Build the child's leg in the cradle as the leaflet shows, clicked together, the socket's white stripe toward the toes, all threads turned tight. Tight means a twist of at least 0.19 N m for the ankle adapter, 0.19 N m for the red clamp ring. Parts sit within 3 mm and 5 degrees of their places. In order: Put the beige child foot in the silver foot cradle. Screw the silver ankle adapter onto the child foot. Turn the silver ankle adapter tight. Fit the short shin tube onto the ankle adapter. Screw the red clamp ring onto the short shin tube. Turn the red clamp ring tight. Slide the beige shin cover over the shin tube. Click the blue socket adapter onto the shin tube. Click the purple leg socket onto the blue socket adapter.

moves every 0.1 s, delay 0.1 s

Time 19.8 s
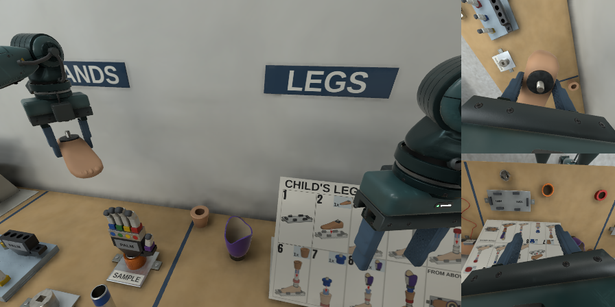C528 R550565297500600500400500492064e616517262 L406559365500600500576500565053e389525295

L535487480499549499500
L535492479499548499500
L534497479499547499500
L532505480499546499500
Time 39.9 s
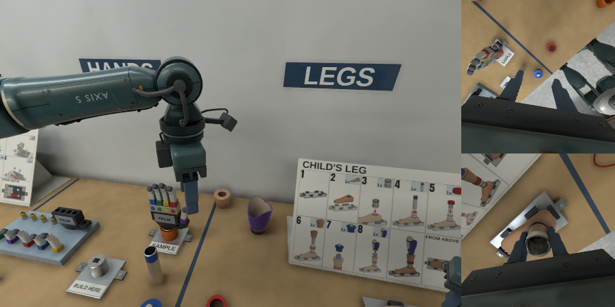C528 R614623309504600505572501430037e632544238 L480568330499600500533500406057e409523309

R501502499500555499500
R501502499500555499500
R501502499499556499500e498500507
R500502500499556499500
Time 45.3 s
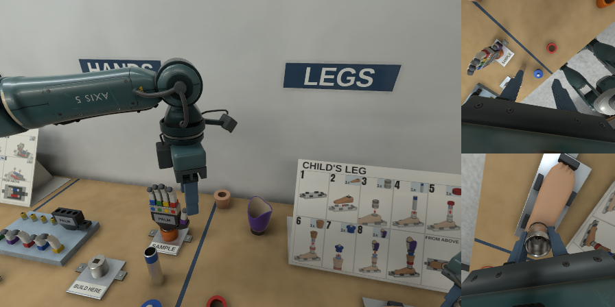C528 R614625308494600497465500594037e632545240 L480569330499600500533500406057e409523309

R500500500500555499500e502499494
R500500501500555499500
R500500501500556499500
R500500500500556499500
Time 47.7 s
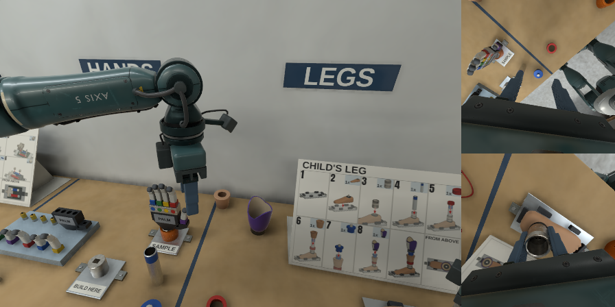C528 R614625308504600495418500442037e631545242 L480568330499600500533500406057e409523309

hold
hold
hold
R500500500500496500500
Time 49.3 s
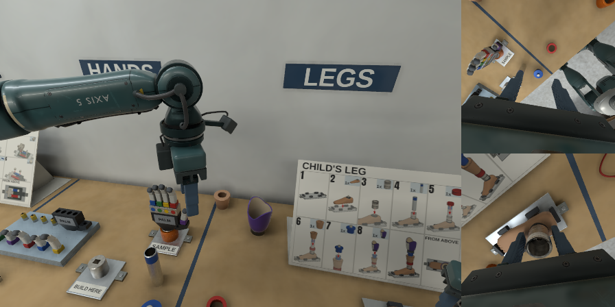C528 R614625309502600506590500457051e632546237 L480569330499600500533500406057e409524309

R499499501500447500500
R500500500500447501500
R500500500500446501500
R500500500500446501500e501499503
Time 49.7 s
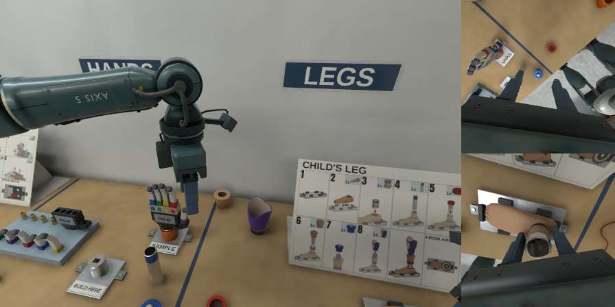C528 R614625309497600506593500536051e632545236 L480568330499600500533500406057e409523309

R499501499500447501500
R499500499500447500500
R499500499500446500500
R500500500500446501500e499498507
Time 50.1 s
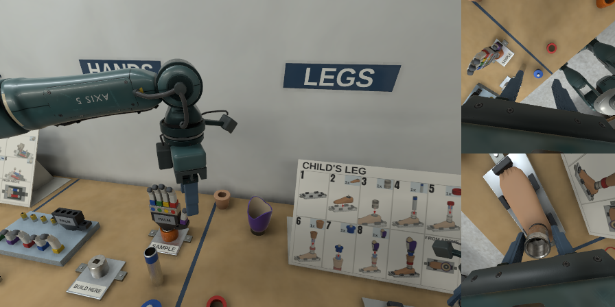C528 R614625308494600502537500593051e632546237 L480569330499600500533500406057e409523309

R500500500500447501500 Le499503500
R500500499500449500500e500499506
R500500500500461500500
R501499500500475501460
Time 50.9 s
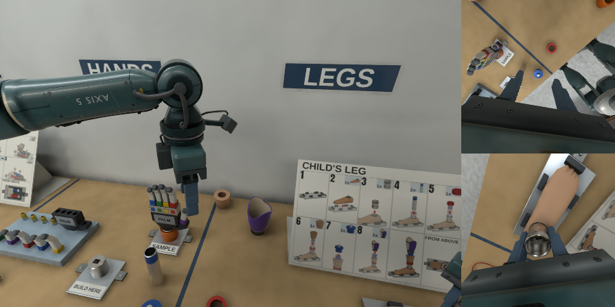C528 R614625308494600496447500585037e631546241 L480569330499600500533500406057e409524309

R500500500
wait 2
R500500500500523499500
R500500501500547499500
R500500501500554499500e502499495
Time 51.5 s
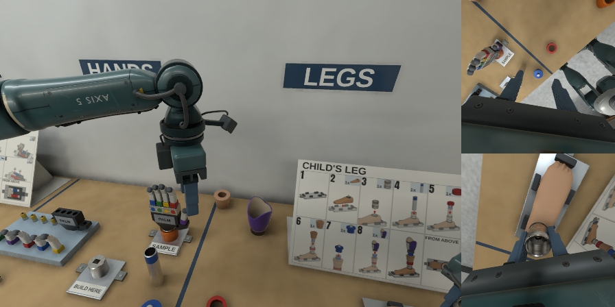C528 R614625308493600498469500595037e632546240 L480569330499600500533500406057e409524309

R500500501500554499500
R500500501499554499500
R500500501499555499500
R500501500500555499500e501498497 Le500500499
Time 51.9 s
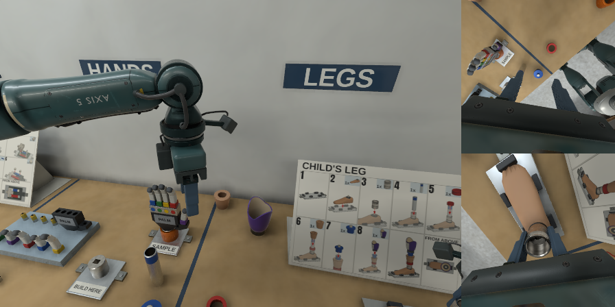C528 R614625309494600503549500587037e632546238 L480569330499600500533500406057e409524309

R500501500500555499500
R500500500499555499500
R501500500499554499500
R501500500500555499500
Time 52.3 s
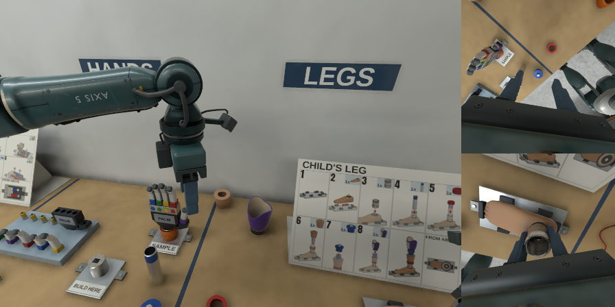C528 R614625309498600507598501521037e632545236 L480568330499600500533500406057e409523309

R501500500500555499500e500499504
R501500500499555499500
R500500500499555499500
R500500500500555499500e499498506 Le501500500
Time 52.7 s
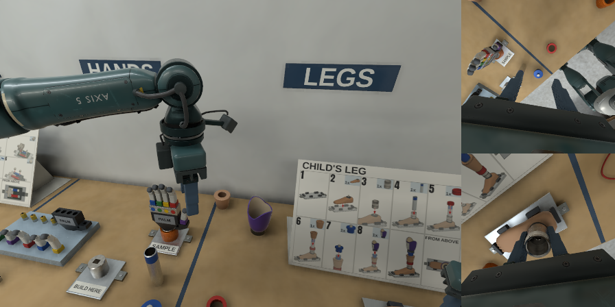C528 R614625309504600505581500442037e632546237 L480569330499600500533500406057e409523309

R500501500500555499500
R500500500500555499500
R501500500500555500500
R501500499500554500500e500500506
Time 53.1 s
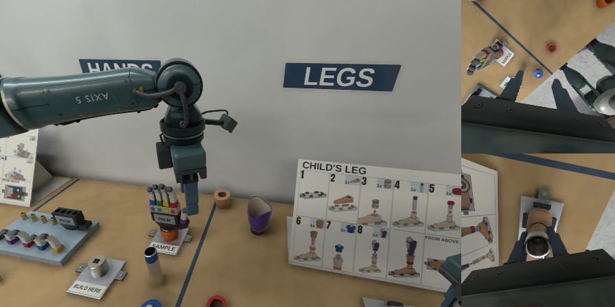C528 R614625308507600501511500401037e632545240 L480568330499600500533500406057e409523309

R500500499500554499500
R500500500500555499500
R500500500500551500500e499500505
R499500500500531500500 Le501503501
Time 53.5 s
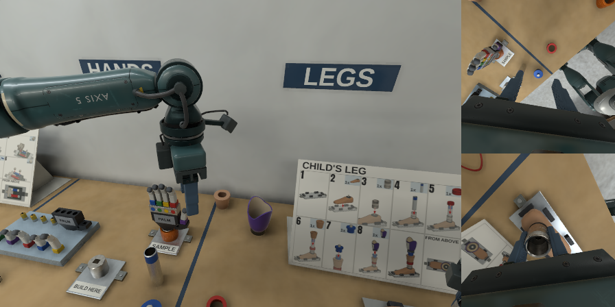C528 R614625308505600495434500425037e631546242 L480569330499600500533500406057e409523309

R499500500500511500500
hold
R500500500
R500500500500500500514
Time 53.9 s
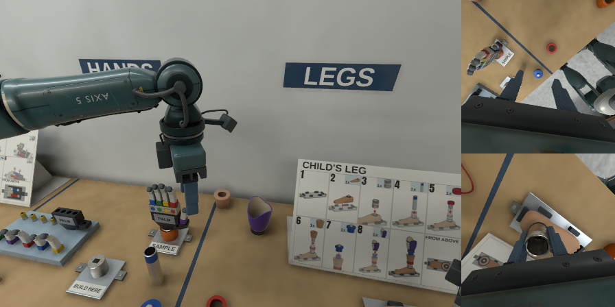C528 R614625308504600495421500438037e631546243 L479568330499600500533500406057e409523309

hold
hold
hold
R500500500500496500500
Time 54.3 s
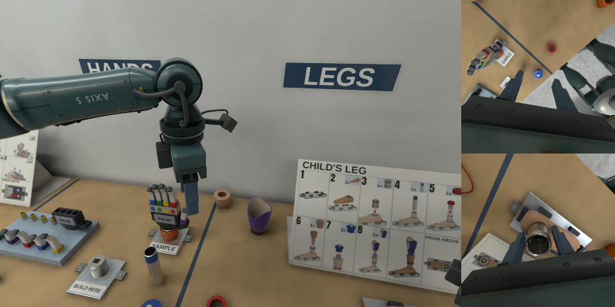C528 R614625308504600495421500438051e631546243 L480568330499600500533500406057e409523309

R501500500500475501500
R501500500500453501500e501497497
R500500500500444501500
R500500501501442501500
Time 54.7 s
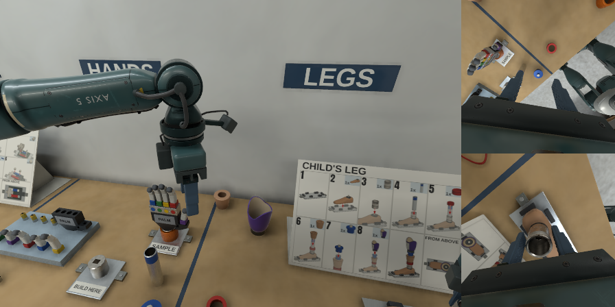C528 R614626308506600497459500409051e631546242 L480569330499600500533500406057e409524309

R500501501500442501500
R500500500500442500500
R499500500500442500500e501497494 Le500500499
R499500501500442501500
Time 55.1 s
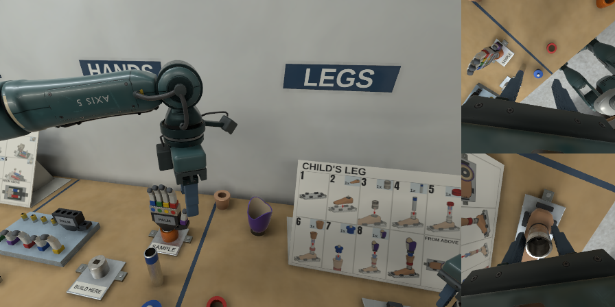C528 R614626308506600503545500411051e632546239 L480569330499600500533500406057e409524309

R500500501500443501500
R500500500500442501500
R500500500500442501500
R499500500500442501500e500498498 Le500500500
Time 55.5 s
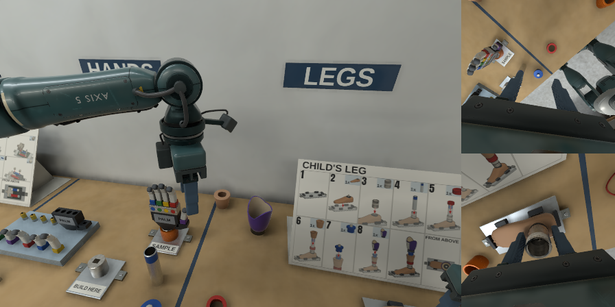C528 R614625309501600506598500478051e632545237 L480568330499600500533500406057e409523309

R499500500500442501500
R499500500500442501500
R500500500501442501500
R500500500501442501500e500499504
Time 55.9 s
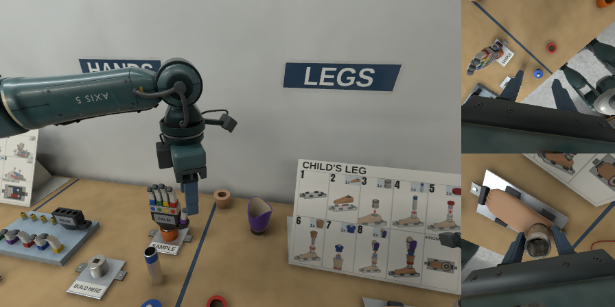C528 R614625309496600505578500562051e632545237 L480568330499600500533500406057e409523309

R499500499500442500500
R500500500500442500500
R500500499500442501500
R500500499500445501500e499498507 Le500500499
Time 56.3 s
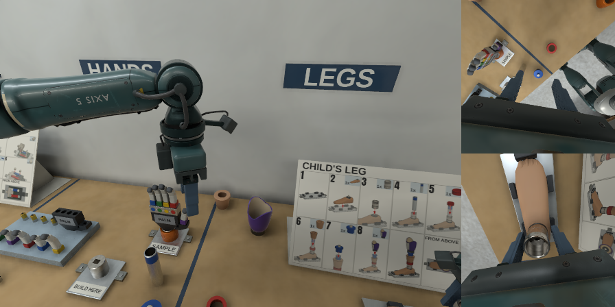C528 R614626309493600500501500600051e632546239 L480569330499600500533500406057e409523309

R500500499500458500500
R500499501500473500460
R500500500500487500460
R500500500500497500460
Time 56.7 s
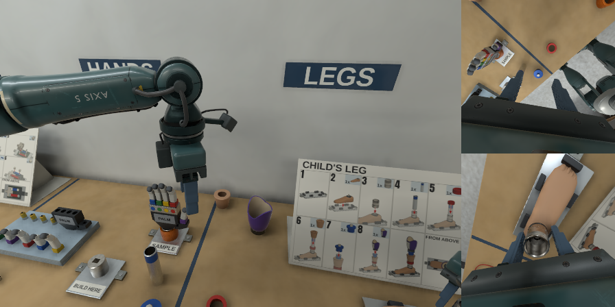C528 R614625308495600496448500586046e631545241 L480568330499600500533500406057e409522309

R500500500500500500460
hold
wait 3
R500500500500522500500
R500500500500545500500
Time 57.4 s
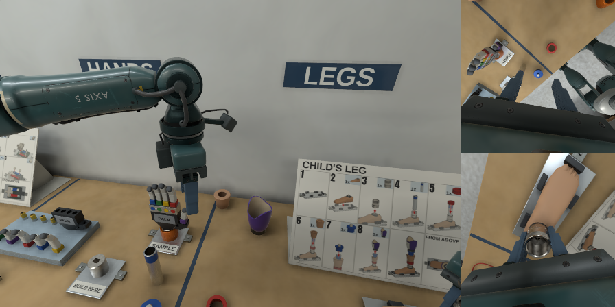C528 R614625308495600496447500585037e631545241 L480568330499600500533500406057e409522309

R500500501500552500500
R500500501500552500500e502499496
R500500501500552499500 Le500503501
R500500501500552500500
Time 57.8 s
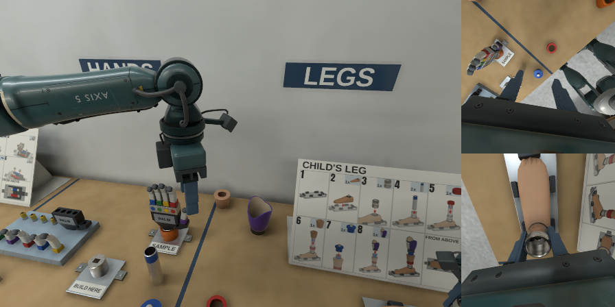C528 R614625308494600501518500598037e632545239 L480568330499600500533500406057e409522309

R500500500500552500500e502499496
R500500500500552500500
R501500501500552500500
R501500501500552500500
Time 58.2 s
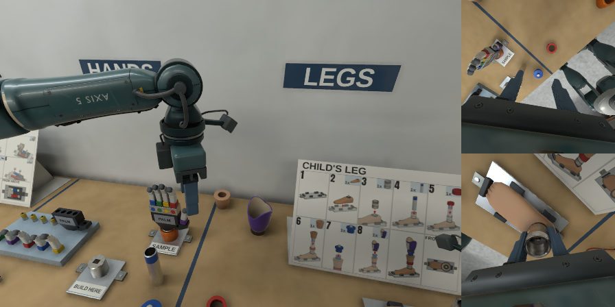C528 R614626309496600505583500556037e632546237 L480569330499600500533500406057e409523309

R501500500500552500500
R500500500500552499500e500497502 Le501500500
R500500500500552499500
R501500500500551500500
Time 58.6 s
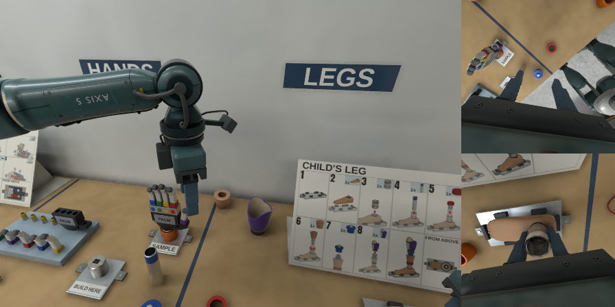C528 R614625309501600507598500480037e632545237 L480569330499600500533500406057e409523309

R501500500500547499500
R501500500500541499500
R501500500500535500500e499498505 Le500501500
R500500500500531499500
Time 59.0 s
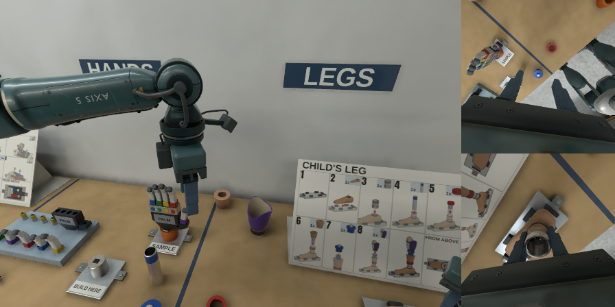C528 R614625309505600504561500421037e632546238 L480568330499600500533500406057e409523309

R500500500500528499500
R500500500500525499500
R500500500500521499500
R501500500499517500500
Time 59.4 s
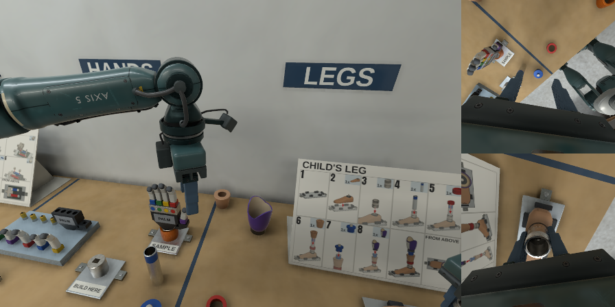C528 R614625309506600502522501403037e632545240 L480568330499600500533500406057e409523309

R501500500499515500500
R500500499500515499500
R500500499500515499500
R500500500500515499500
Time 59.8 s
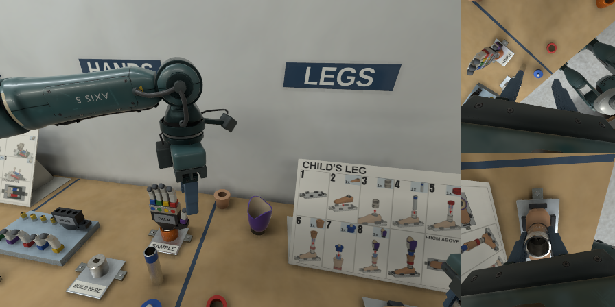C528 R614625308506600500498500400037e632545241 L480568330499600500533500406057e409523309

R500500501500516499500
R500500501500515499500
R500500501500509499500
hold
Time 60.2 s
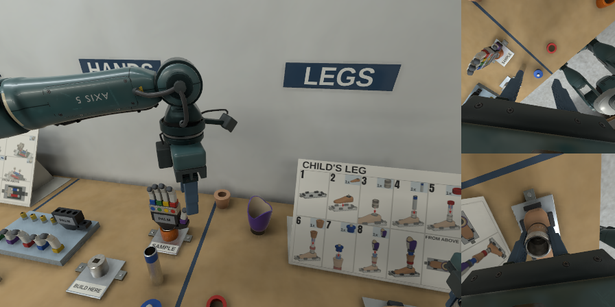C528 R614625308506600498475500403037e631546241 L480568330499600500533500406057e409523309

hold
R501500501500501499518
hold
hold
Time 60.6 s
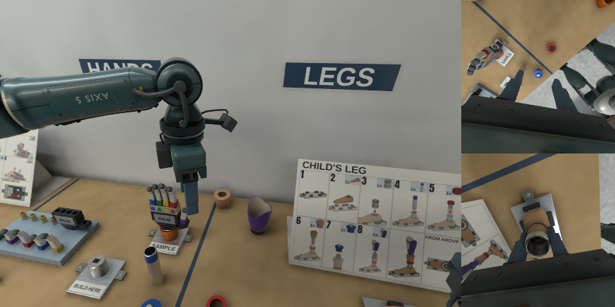C528 R614625308506600498473500404040e631546241 L480568330499600500533500406057e409523309

hold
R500497500 L499502500
R500486500e500493497 L491511502
R499473500501498500506e501490494 L481521505
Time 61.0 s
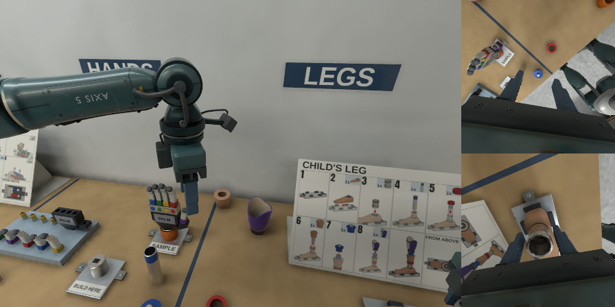C528 R614625308507600498472500404055e631546241 L479568330499600500533500406057e408523309

R496468501501488501500 L471532507
R493469500500476502511 L465540508
R488476500500466502500 L463543508500500499500
R484484500500459503500 L464545508
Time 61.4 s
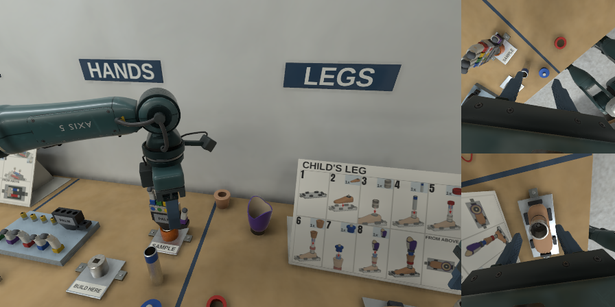C528 R613612308505600500491501400070e632542238 L468582333499600500533500406057e399531305

R482488500499457503500 L468545507
R483490500499460502500 L473543506
R486492500499469502500 L481535504
R491494499499479502503e499496503 L490525502
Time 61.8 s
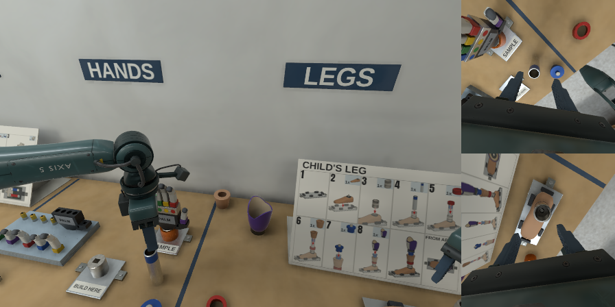C528 R605606308502600502551501414071e632541238 L453602337500600500534500406057e389541299

R496497499499489501500e499494502 L496513501
Re500498500
hold
hold
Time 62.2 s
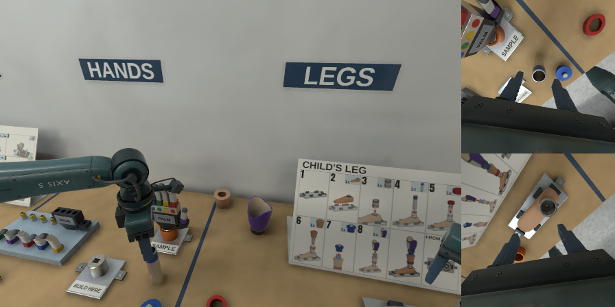C528 R603604308500600501567500426074e632540239 L451609337500600500534500406057e388543297

R500500501
hold
hold
hold
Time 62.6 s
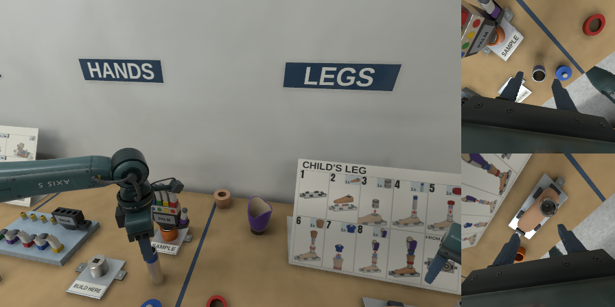C528 R603604308500600500567500426074e632540239 L451608337500600500534500406057e388543297

L501513499
L501527499e503506503
L501529499
L501523499
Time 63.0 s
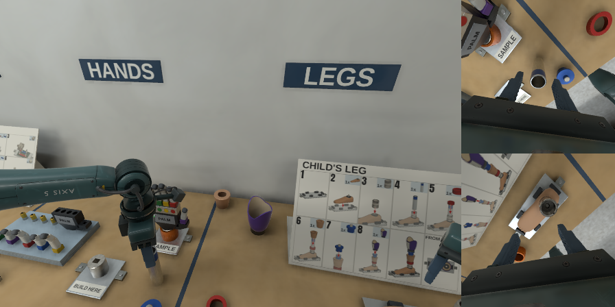C528 R603604308500600500567500426074e632540239 L451616337500600500534500406057e388545298

L500513500
L500504500
L500500500
hold
L500500500500501500460
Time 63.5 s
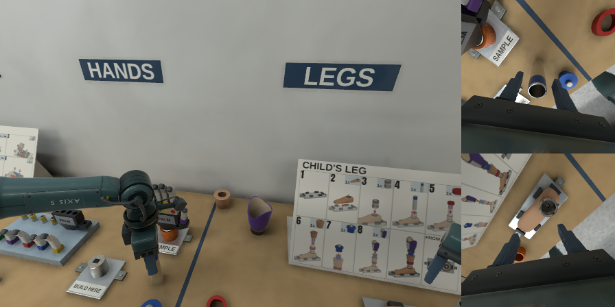C528 R603604308500600500567500426074e632540239 L451621337500600500534500406057e389547299

L500500500500501500460
L500500500500500500460
L500500500500500500460
L500500500500500500463
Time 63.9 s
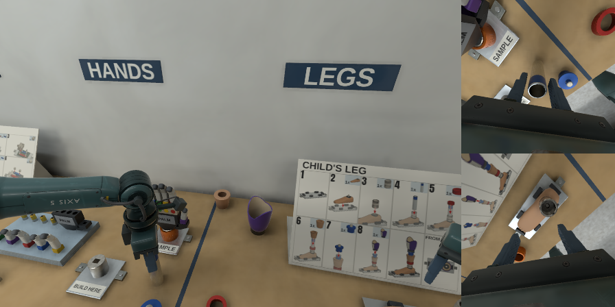C528 R603604308500600500567500426074e632540239 L451621337500600500533500406037e389547299

hold
R497500500501498500500 L500497500
R483502502502487498500 L500482501
R466503505503475497500 L500464501
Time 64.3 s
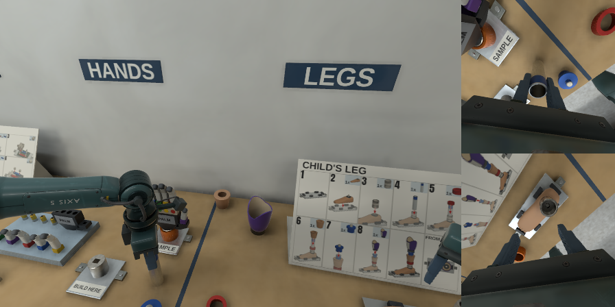C528 R602604308500600501568501427074e632540239 L451621337500600500533500406029e389547299

R450504508506463497500 L501448499
R438505510508455497500 L503437499
R433505511509452498500e486496536 L504432499e502475499
R432505511509452500500e483496536 L505432499499499500500e503473500
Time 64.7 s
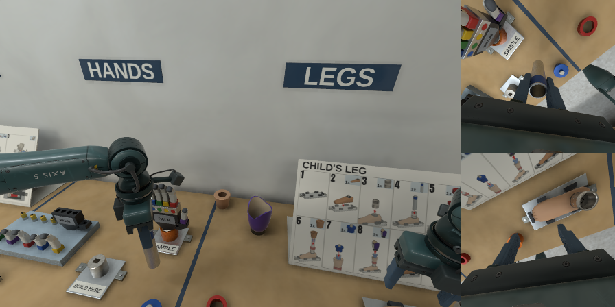C528 R581606311503599510596500471074e629539250 L452599337500600500533500406029e388540297

R431505510509452502500e481500536 L505432499e507475502
R430505509509452504500e479503535 L505433498500500500500e508476502
R430505508509451506500e477505534 L504434499e511475503
R429505508508451507500 L504438499e513471501
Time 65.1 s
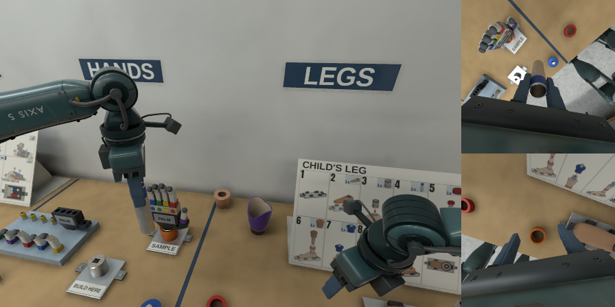C528 R551608315489597522590500544074e620539266 L454568336500600500533500406029e391528298

R429506507506452508500 L504451499e511469497
R430508506504452509500 L502466499e508472494
R432513505503452510500 L500483500e504484495
R435519504502452511500 L500495500
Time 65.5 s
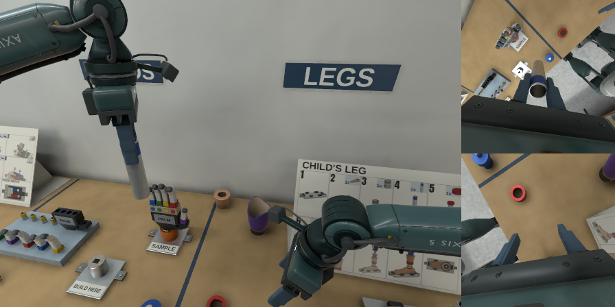C528 R519611318465593513535501594074e605544282 L455546335500600500533500406029e395516297

R445529503500453511500
R456537501498456509500
R473537499498465507500
R488530498498475506500
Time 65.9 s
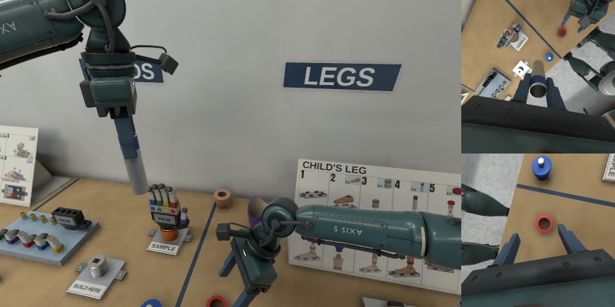C528 R494623319454587482465501593074e584560293 L455545335500600500533500406029e396514296

R497518499499486504500 L500500500
hold
hold
hold
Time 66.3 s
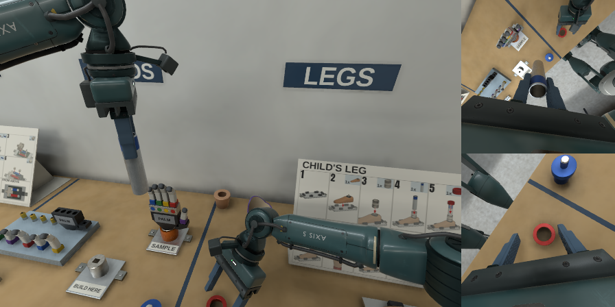C528 R491632318455583469443500582074e576568294 L455545335500600500533500406029e396515296

hold
hold
R497507504500500499500 L500500500
R495515507
R496517504
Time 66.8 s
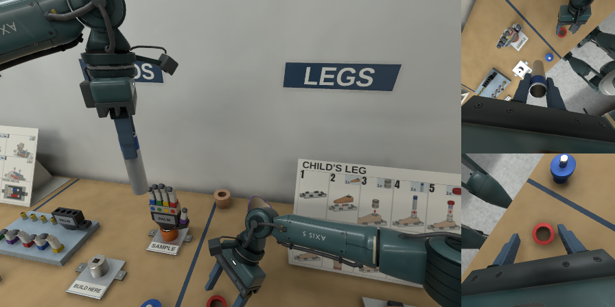C528 R491633319455584469443500582074e575569294 L455545335500600500533500406029e396515296

R499515501
R500509500
hold
hold
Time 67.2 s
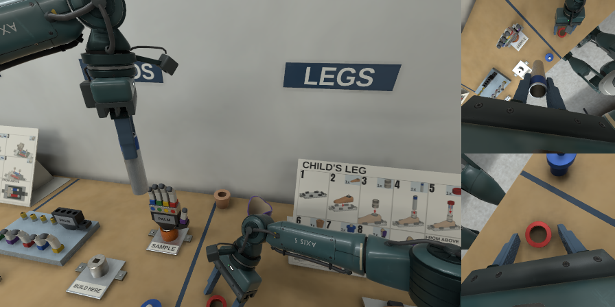C528 R490639320456584469443500582074e572572294 L455545335500600500533500406029e396515296

hold
R500500500500500500460
R500500500500500500460
R500500500500500500460
R500500500500500500460
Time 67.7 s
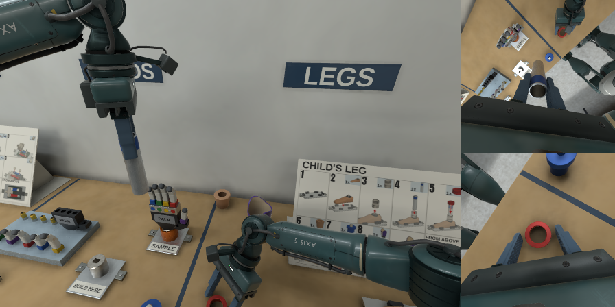C528 R490639320456584469443500582059e572572294 L455545335500600500533500406029e396515296

R500500500500500500460
R500500500500500500490
R500491500500500500490
R500476500500500500490
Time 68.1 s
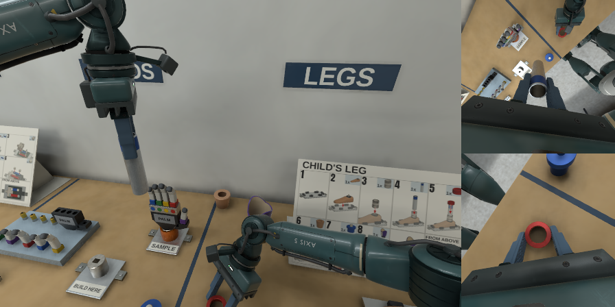C528 R490639320456584469443500582047e572572294 L455545335500600500533500406029e396515296

R504461500500505500500
R512451497500512500500
R523448494500519500500
R533452490500524500500
